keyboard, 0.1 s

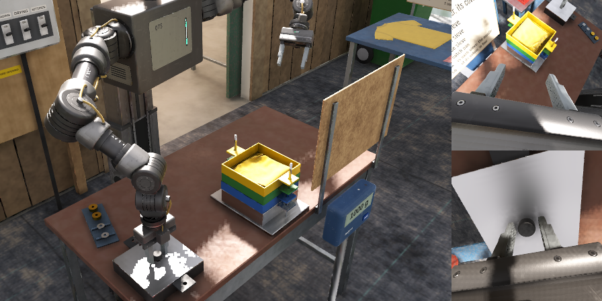R -186 986 954, 0 100 1, 69 0 72, 40. L 231 650 1531, -22 71 -67, -95 0 31, 71. Base. Camera 1049, 0 55 83, 100 -1 0

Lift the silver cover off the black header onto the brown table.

-
